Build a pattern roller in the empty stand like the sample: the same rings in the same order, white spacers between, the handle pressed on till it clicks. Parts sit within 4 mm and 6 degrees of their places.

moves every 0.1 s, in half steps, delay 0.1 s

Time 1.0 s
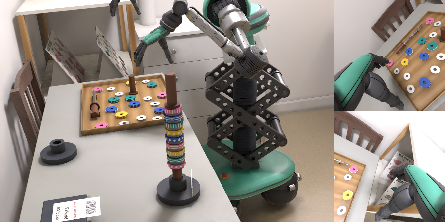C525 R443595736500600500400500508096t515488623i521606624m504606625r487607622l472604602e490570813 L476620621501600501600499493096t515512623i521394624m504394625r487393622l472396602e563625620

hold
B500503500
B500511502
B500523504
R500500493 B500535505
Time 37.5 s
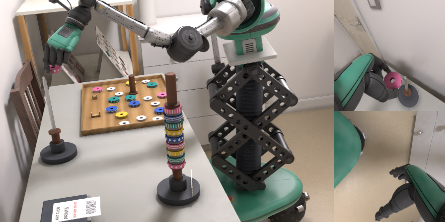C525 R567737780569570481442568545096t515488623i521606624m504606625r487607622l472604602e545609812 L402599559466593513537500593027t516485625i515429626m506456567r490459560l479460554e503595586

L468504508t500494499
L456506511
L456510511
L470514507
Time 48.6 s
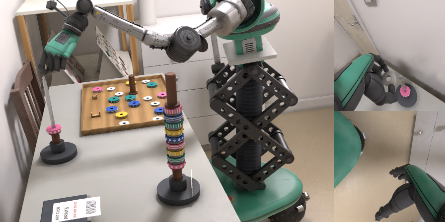C525 R567737780569570481442568545096t515488623i521606624m504606625r487607622l472604602e545609812 L399604561467593513537500593019t517477607i517431608m506455563r490457556l478458551e502596587

L491500501m500501503r500501503
L473502506m500501503l501501502
L463504511
L463508511
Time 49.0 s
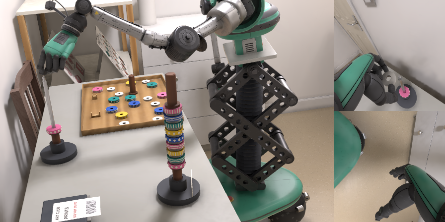C525 R567737780569570481442568545096t515488623i521606624m504606625r487607622l472604602e545609812 L397604561467593513537500593019t517477607i517431608m506456566r490458559l478459553e500595589

L475512506
L489518503
L498526499
L502532501
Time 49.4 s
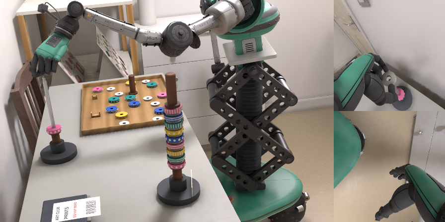C525 R567737780569570481442568545096t515488623i521606624m504606625r487607622l472604602e545609812 L391607563467593513537500593019t517477607i517431608m506456567r490458559l479459554e496593593

L500544500
L500558500
L500576500
L500588500
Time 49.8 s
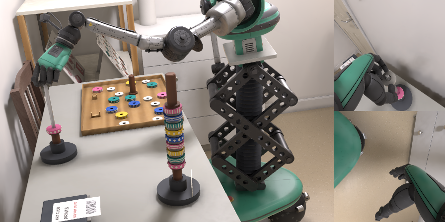C525 R567737780569570481442568545096t515488623i521606624m504606625r487607622l472604602e545609812 L392616563467593513537500593019t517477607i517431608m506456567r490458559l479459554e498597592

L500594500e516532497
L500596500
L501594498
L500592500
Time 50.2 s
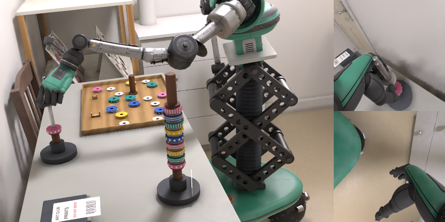C525 R567737780569570481442568545096t515488623i521606624m504606625r487607622l472604602e545609812 L392634563467593513537500593019t517477607i517431608m506456567r490458559l479459554e501604592

L500578500
L500558500
L500534500
hold
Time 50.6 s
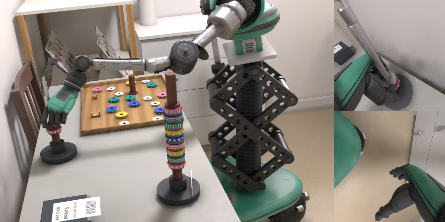C525 R567737780569570481442568545096t515488623i521606624m504606625r487607622l472604602e545609812 L392650563467593513537500593019t517477607i517431608m506456567r490458559l479459554e502609594

hold
hold
hold
Lm500500501r500501501l501500501
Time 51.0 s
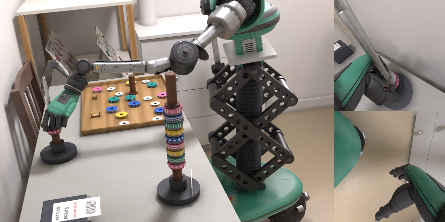C525 R567737780569570481442568545096t515488623i521606624m504606625r487607622l472604602e545609812 L392652563467593513537500593019t517477606i517431608m506456567r490458559l479459554e502609595

Lt501501503i500500505
Lt501507512i498488515m500500503r500501502
L500500500t499521517i497473516m500500504r500500502l500500502
Lt494529513i498465511m500500506r500501505l500502503
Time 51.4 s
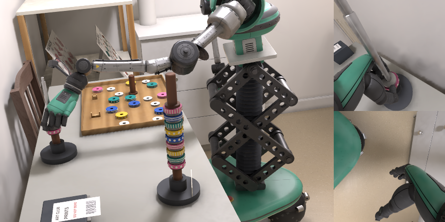C525 R567737780568570481442568545096t515488623i521606624m504606625r487607622l472604602e545609812 L391650563466593512537501593024t518481614i516429617m506457569r490459561l479459555e502609594

Lt498526506r500501505
Lt500515500r500501503l500501503
Li501497499r500500501
Lt500503499
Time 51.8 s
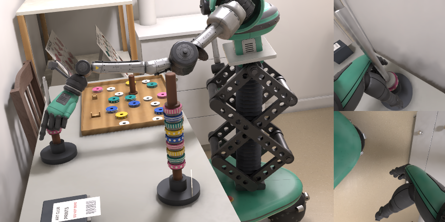C525 R567737780569570481442568545096t515488623i521606624m504606625r487607622l472604602e545609812 L391653563467593513537500593070t515510624i515395624m506457574r490460566l479461558e502609595

L504498499t499495501i500502501
L524496491t500488501i500507501
L548494482t500485501i500512501
L573492482t500488500i500513500
